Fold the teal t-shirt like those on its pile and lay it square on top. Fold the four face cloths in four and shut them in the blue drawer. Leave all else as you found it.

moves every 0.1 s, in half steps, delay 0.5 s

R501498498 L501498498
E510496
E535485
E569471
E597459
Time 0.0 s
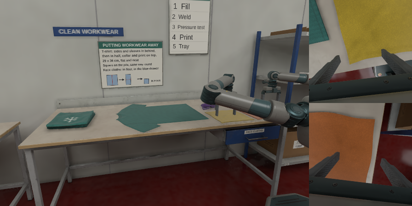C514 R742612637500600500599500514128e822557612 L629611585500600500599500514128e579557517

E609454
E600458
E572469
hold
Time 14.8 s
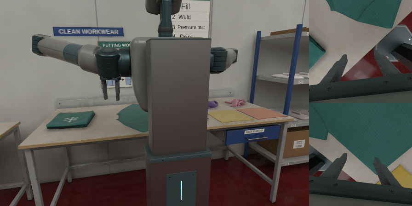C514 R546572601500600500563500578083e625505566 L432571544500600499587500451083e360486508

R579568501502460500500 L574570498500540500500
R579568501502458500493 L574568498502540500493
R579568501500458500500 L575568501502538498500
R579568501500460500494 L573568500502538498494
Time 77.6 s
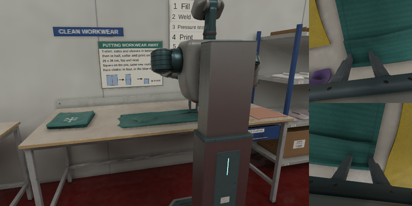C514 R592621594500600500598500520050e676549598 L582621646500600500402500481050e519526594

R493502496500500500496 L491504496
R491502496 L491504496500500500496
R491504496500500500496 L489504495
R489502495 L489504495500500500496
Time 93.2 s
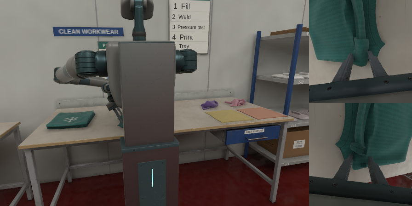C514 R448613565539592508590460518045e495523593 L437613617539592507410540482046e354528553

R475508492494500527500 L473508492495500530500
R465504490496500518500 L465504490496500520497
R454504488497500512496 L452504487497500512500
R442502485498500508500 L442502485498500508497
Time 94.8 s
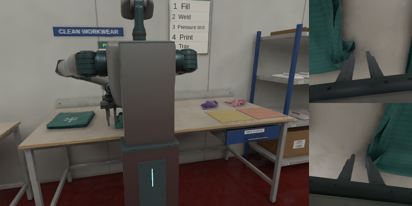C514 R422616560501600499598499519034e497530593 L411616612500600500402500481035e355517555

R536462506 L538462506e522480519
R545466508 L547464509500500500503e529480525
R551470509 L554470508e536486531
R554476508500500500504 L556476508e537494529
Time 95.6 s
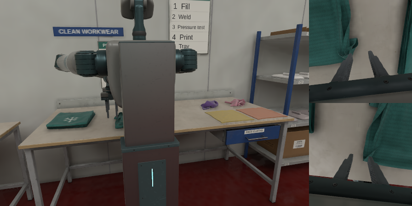C514 R427602561500600500598500519046e503522596 L416602613500600500402500481049e357509557

hold
hold
R502498498
hold
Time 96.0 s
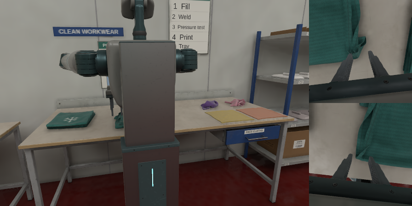C514 R433600562500600500598500519050e509520598 L423600614499600500402499481049e362508561

R510498500 L509500498500500500497
R522498501 L517502496500502500497
R544500506 L530504492500506500496
R566500509e562492518 L545508490500510500500
R587500513 L558512486500514500496
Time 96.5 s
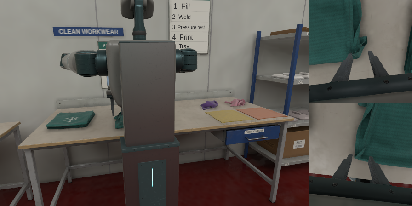C514 R434600562500600500598500519050e509520599 L423600614500600500402500481049e362508561

R603500517 L567516486500516500500
R613502519500500500503 L565518486500518500496e543510526
R616504520 L560522487500518500500
R618506520 L552524487500518500496
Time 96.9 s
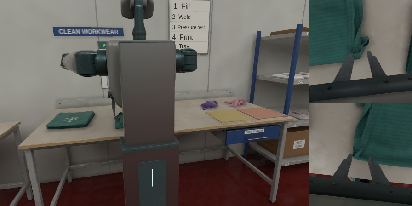C514 R438600563500600500598500519050e515520600 L426600614500600500402500483042e364508562

R619506519 L543526489500518500500
R616508520 L533528491500518500496
R616508520e625490489 L522528495500518500500
R616510520 L513528497500516500496
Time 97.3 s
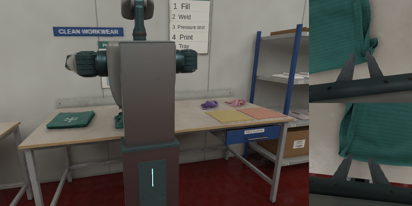C514 R455600566499600500598501519053e532519603 L437604612500600500400500492034e371510566

R616512522 L507530497500514498500
R610514521500500498503 L505532497500512498496
R602514519 L502530498502510500500
R585512515 L500526498502510500496
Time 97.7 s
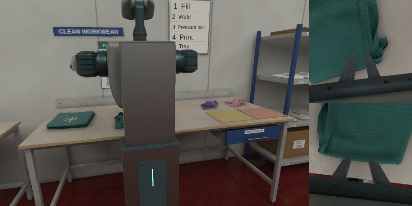C514 R475602569499600500598501519053e554519602 L444608610500600500400500503026e375513568

R565510511 L500520498
R541506507 L498514498500504500497
R522502503 L498506500500502500500
hold
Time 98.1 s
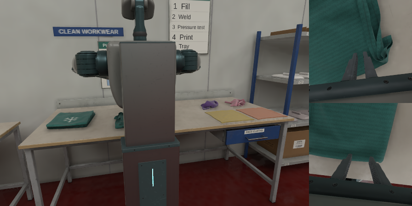C514 R494604573499600500598501519056e575518597 L445614610500600500401500511018e377517569

L498498498
L498498498500500500497
L498498498500500500506
hold
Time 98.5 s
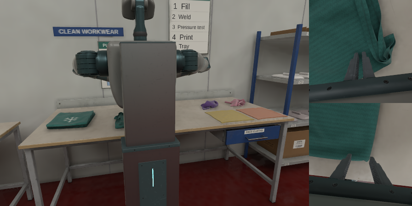C514 R505606575500600500598500519056e585518593 L445617610500600500401500515011e377519569

hold
R497498497 L498498498
R495498497 L497498497
hold
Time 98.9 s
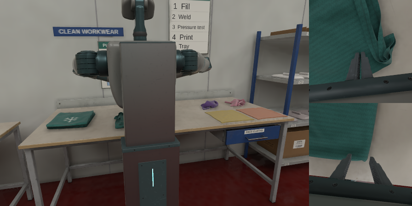C514 R506606575500600500598500519056e586518593 L445618610500600500401500515006e377519569

L497498497
hold
hold
L494498499
L485498501
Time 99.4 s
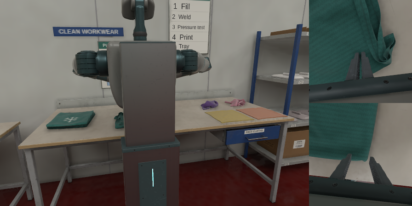C514 R505606575500600500598500519056e585518593 L445618610500600500401500515007e377519569

L476500507
L467502509
L460502512500500498500
L454502514
L449500515e474496486
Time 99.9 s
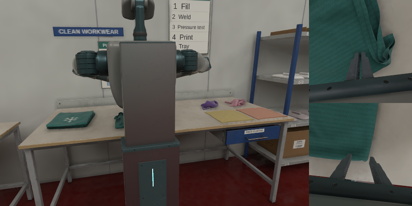C514 R505606575500600500598500519056e585518593 L444618610500600500401500515007e376519568

L449500515
L449500515
L447500515
L447500515
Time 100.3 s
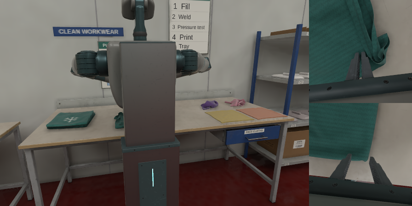C514 R505606575500600500598500519056e585518593 L439618612500600500401500515007e373519566

L447500515
L447500515
L447500515
L447500515
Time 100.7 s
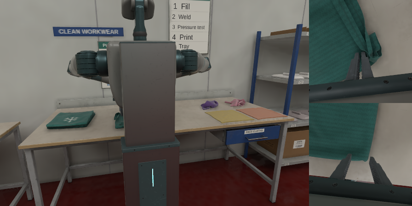C514 R505606575500600500598500519056e585518593 L430618615501600500401501515007e369519564

L445500516
L445500516
L447500515e491500494
L450500513
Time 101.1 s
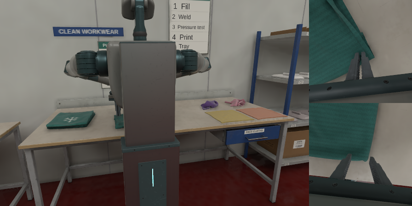C514 R505606575500600500598500519056e585518593 L421619618501600500401501515007e365519562

L456498513502500500505
L459492511502498500500
L463482510502494500507
L465468511500492500500
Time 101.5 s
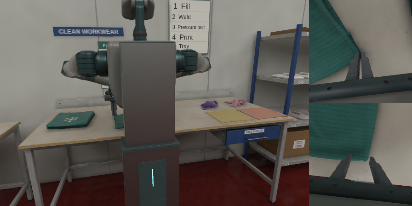C514 R505606575500600500598500519056e585518593 L412619621501600500401501515007e361520560

L469458509500490500503
L476452507500492500500
L480452506500492500500
L485458503500494502500
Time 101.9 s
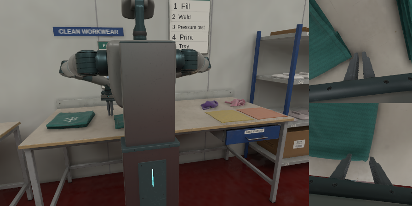C514 R505606575500600500598500519056e585518593 L405619624501600500401501515015e359519558

L489468502
L494480501
L498490500500498500500
hold
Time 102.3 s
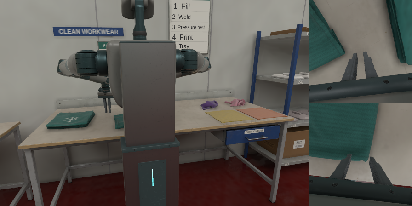C514 R505606575500600500598500519056e585518593 L400612626501600500400501509018e357515557

hold
hold
hold
L513494497500500500503
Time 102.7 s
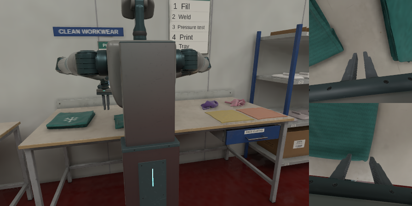C514 R505606575500600500598500519056e585518593 L398607626500600500400500507018e356513556

L528490496500498500506e517492514
L550486497500496500500
L568482497500494500504
R500500498 L587482497500492500500
L601478498500492500504
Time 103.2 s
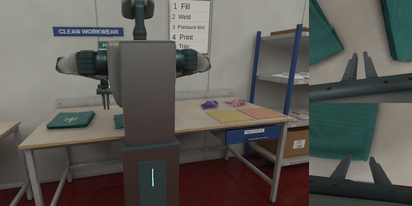C514 R505606575500600500598500519056e585518593 L398607626500600500400500506021e356513556

L607480497500492500500e562492543
L609482498500492500504e566488542
L609484500500490500500
L611486500500490500504
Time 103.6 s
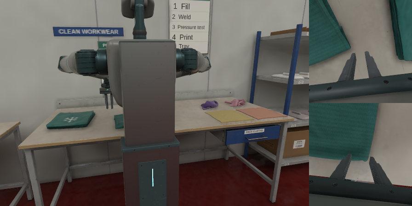C514 R505606575500600500598500519056e585518593 L408605626500600500400500503028e361512560

L610490502500490500500
L610494502500492500503
L610496504500492500500e583506533
L608500504500492500503e587508532
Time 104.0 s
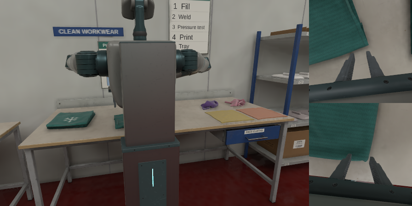C514 R505606575500600500598500519056e585518593 L427602626500600500400500498036e371509566

L608502504500492500500e590506528
L608504504500492498503
L609506506502492498500
L609508506502492498503
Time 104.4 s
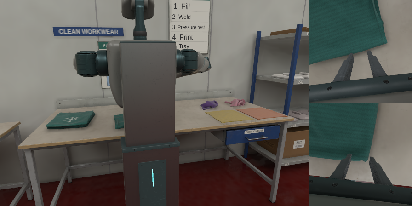C514 R505606575500600500598500519056e585518593 L446601627500600500400500493043e384510572

L609508508502492500500
L607510508500492500500e608520512
L599512506
L589512506502494498504
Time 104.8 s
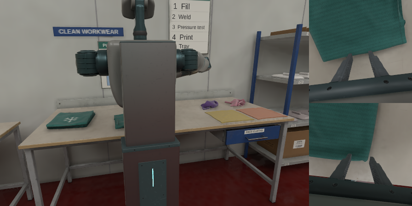C514 R505606575500600500598500519056e585518593 L464602628500600499401500488049e400511577

L569510505
L551508503502496498500
L528504502
hold
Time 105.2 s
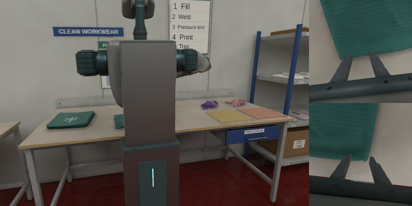C514 R505606575500600500598500519056e585518593 L482604629500600499401499484052e417515579

L502498498
hold
hold
hold
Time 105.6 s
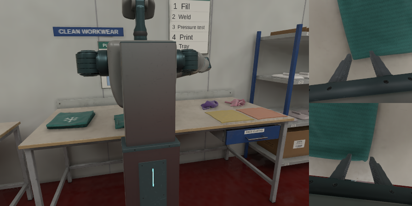C514 R505606575500600500598500519056e585518593 L493606630500600500402500481056e427517579

R502504498 L498504498
R506512501500500500496 L500512498500500500496
R509528504 L504528499
R511542505 L506540499
R509550504e508526494 L505550497500498500500
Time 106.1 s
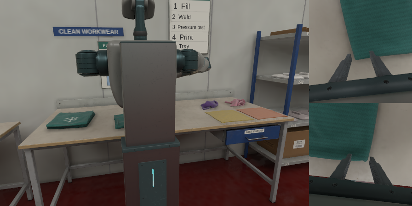C514 R505606575500600500598500519056e585518593 L493606630500600500402500481056e428518579

R506552501e503530495 L501552496
R502542500502500500500e499526496 L498542498
R498530498e498520498 L498530498
R498516498 L498514498
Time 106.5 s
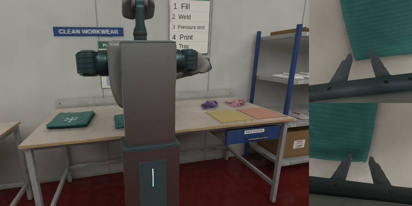C514 R506610576500600500598500519052e586521592 L494610630500600500402500481052e430521578

hold
hold
hold
hold
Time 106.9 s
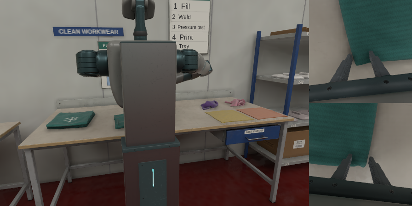C514 R507618576500600500598500519052e586525591 L494618630500600500402500480052e432526577

R500498498500500500496 L500500498500500500496
hold
R502498498500500500496 L502498498500500500496
R502498500 L502498498
R502498500500500500496 L502498498502500500496
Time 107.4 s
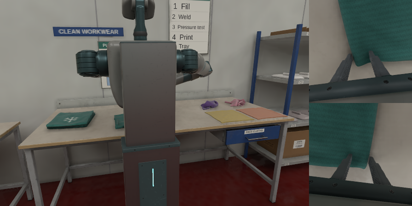C514 R507619576500600500598500519052e586525591 L494619630500600500402500480052e432526577

R502498500 L502498498
R502498498500500498496 L502498498500500500496
R502498498 L502498498
R502498498500500498496 L502498498500500500496
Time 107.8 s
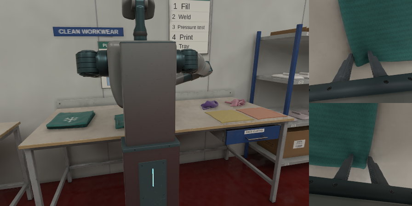C514 R508619576499600500598501519044e587525591 L495619630500600500402500480045e433527577

hold
R502500498500500500496 L502498498502502500496
R502500498 L502498498
R502500498500500500496 L502498498500500498496
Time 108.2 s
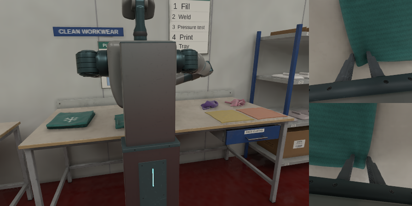C514 R508619576500600500598500519037e587525591 L495619630500600500402500480037e433527577

R502498498 L502498498500500498500
R502498498500500500496 L502498498500500500496
Le513498497
R500498498500500500496 L503498497500500500496
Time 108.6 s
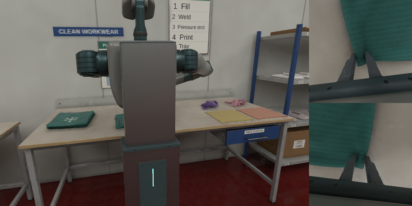C514 R509619576500600500598500519029e588525591 L496619630499600500402499481030e434527577

L500498498
R498500498500500500496 L501498496500500498496
L498498498
R498500498500500500496 L498498498500500500496
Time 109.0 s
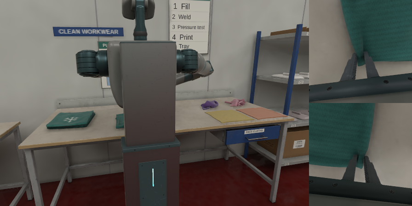C514 R509619577500600500598500519022e589525590 L496619631500600500402500481022e435527577

hold
R500500498500500498497 L499500496500500500496
hold
R498500498500500500497
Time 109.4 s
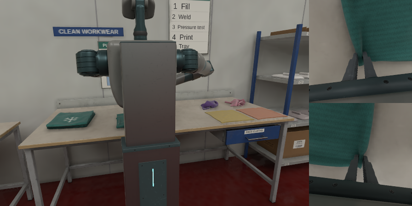C514 R509619577500600500598500519015e589525590 L497619631500600500402500481016e435526577

L498498498
R500500498 L498498498500500500497
hold
L498498498500500500497
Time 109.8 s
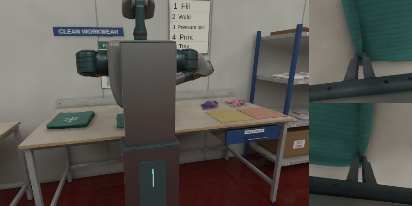C514 R509619577500600500598500519010e588525590 L497619631499600500402499481012e435526577

hold
hold
hold
R497490497 L497488497500500498497
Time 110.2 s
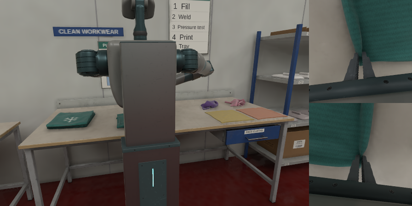C514 R509619577500600500598500519008e589525590 L497619631499600500402499481011e435526577

R493478496 L493476496
R485460495500498498500 L485458495500498500500
R479444493 L479444493500496500500
R473430492500496498500 L473428494e465452509
R467420491500496500500e471450518 L469420491500496498500e457448509
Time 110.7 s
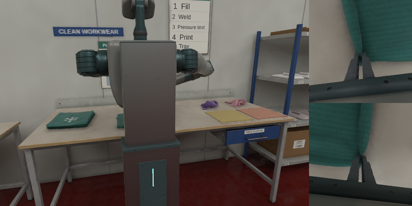C514 R509619577500600500598500519008e589525590 L497619631499600500402499481008e435526577

R465416490500496500500e467446519 L465414490500496500500e456442504
R463414490500496500500e463442518 L464414488e456446502
R461416489 L461414489e456448502
R459418489 L459414489e455450498
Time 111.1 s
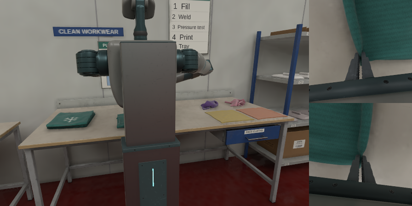C514 R507612576500600500598500520007e586520592 L494612630500600500402500480007e429521578

R458418488 L458416488e454450496
R456418488 L458416488e454450494
R454418488 L456418488e457452492
R452418487 L454416488e453452489
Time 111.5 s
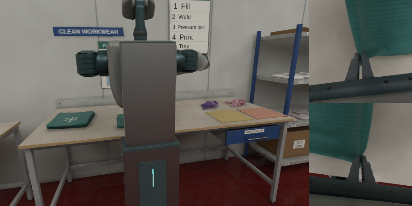C514 R502598575500600500597500522007e580511596 L489598629500600501402500478007e421510579

R452418487 L452418487e457456490
R452418487 L452418487e458458488
R452420487 L452418487e458458486
R452420487 L450418487500498500500e456456484
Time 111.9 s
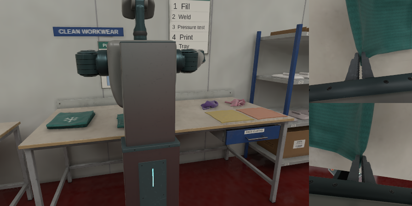C514 R495585574500600500597500523007e573501598 L482584628500600501402500478007e412501578

R452418487 L450418487e459454483
R450414487500498500500 L448414486500496500500e459452481
R448410486500496500500 L450410487
R444408485 L448406486498496500500
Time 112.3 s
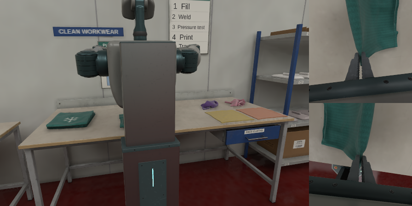C514 R487571572500600500597500523007e564491599 L474571626500600500402500478007e404493576

R444408485500496500500 L448408486
R446410486500496500500 L446410486498496500500
R450414487 L448414486e469456475
R458422488500496500500 L450422487500496500500
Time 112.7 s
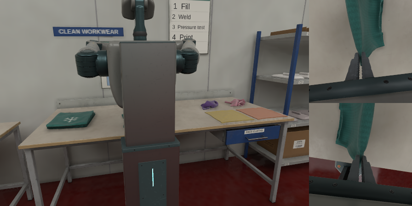C514 R478557571500600500597500523007e556481599 L466557625500600501403500477007e396484573

R467434491500496500500 L454432488
R479446493500494500500 L456444486500494500500
R490458498500486500500 L458458486500486502500
R500468502500478500500 L458468486500476502500
